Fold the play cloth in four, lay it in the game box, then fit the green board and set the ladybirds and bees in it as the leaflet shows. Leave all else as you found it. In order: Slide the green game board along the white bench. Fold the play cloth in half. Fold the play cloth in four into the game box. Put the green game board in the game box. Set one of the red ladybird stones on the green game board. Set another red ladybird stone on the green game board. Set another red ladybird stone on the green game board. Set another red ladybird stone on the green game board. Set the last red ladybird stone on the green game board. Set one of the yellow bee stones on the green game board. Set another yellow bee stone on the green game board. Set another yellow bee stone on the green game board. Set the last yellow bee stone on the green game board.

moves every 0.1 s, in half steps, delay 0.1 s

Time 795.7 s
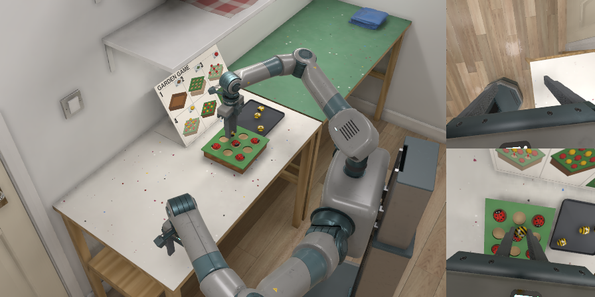C544 R503826605500600501557499582033e576762648 L469806441500600500420500560128e511743367

R485500409
R493500450
hold
hold
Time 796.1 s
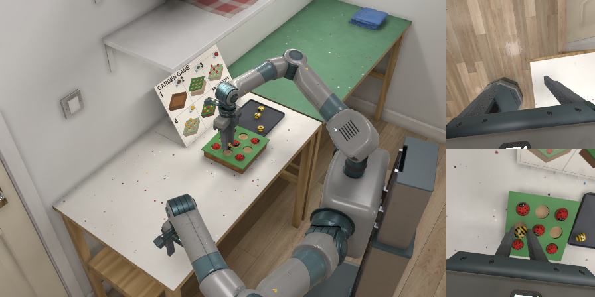C544 R501826593500600500557500582033e568761644 L469806441500600500420500560128e511743367

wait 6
R502498501
hold
hold
R502518501
R502536501
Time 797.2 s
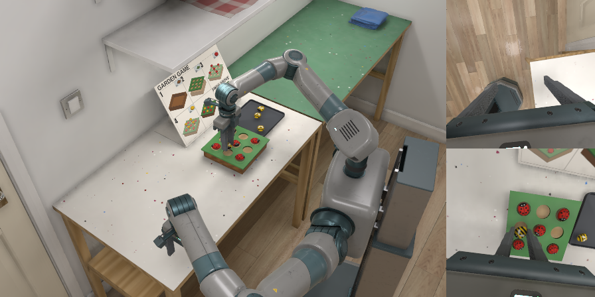C544 R500826593500600500557500582033e568761644 L469806441500600500420500560128e511743367

R502544501
R502538501
hold
R503510500500500500510
